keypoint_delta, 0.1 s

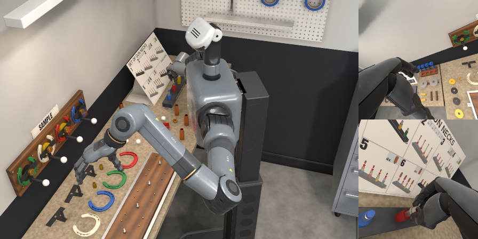R -77 1340 2062, 8 99 13, -59 -6 80, 11, tips 17 31 124, 25 60 125, 6 59 125, -14 42 56. L -268 887 869, 0 100 0, 99 0 14, 96, tips 17 13 122, 29 -106 123, 6 -107 125, -18 -107 121. Base. Camera 2318, -2 63 78, 100 3 0

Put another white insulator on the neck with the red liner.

R500502500493499509507500491t500510497i500496499m500491496r500500500 L500500500
